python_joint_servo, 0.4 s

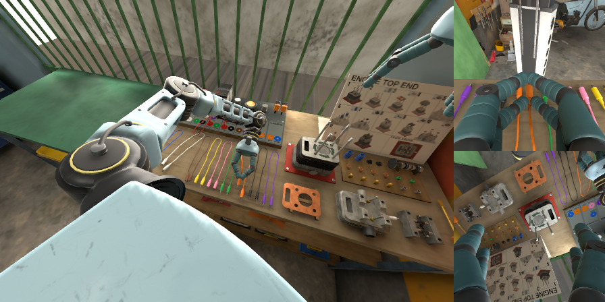R joints 126 -11 -127 25 -37 107 122, 548 -24 1228, 0 0 -100, 0 100 0, 112, tips 19 -66 131, 19 66 131, -19 66 131, -19 -66 131. L joints 78 41 -113 73 -37 101 138, 336 193 889, -83 -40 -39, -43 90 0, 0, tips 19 3 132, 19 -8 132, -19 -8 131, -19 9 131. Torso joints 710. Base. Head 43 54. Camera 109 52 1401, 43 40 -81, 68 -74 0
right.servo_j([2.206, -0.196, -2.220, 0.430, -0.641, 1.862, 2.123])
right.gripper.move(0.112)
right.move_thumb(0.019, -0.066, 0.131)
right.move_index(0.019, 0.066, 0.131)
right.move_middle(-0.019, 0.066, 0.131)
right.move_ring(-0.019, -0.066, 0.131)
left.servo_j([1.354, 0.721, -1.964, 1.272, -0.648, 1.761, 2.404])
left.gripper.move(0.000)
left.move_thumb(0.019, 0.003, 0.132)
left.move_index(0.019, -0.008, 0.132)
left.move_middle(-0.019, -0.008, 0.131)
left.move_ring(-0.019, 0.009, 0.131)
torso.move(0.710)
base.move(0.000, 0.000, 0.000)
head.move(0.744, 0.938)

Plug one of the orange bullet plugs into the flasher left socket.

right.servo_j([2.207, -0.194, -2.220, 0.435, -0.641, 1.859, 2.124])
left.servo_j([1.677, 0.800, -1.979, 1.457, -0.914, 1.585, 2.553])
left.move_thumb(0.019, -0.005, 0.129)
left.move_index(0.019, 0.004, 0.127)
left.move_middle(-0.019, 0.000, 0.127)
left.move_ring(-0.019, 0.000, 0.127)
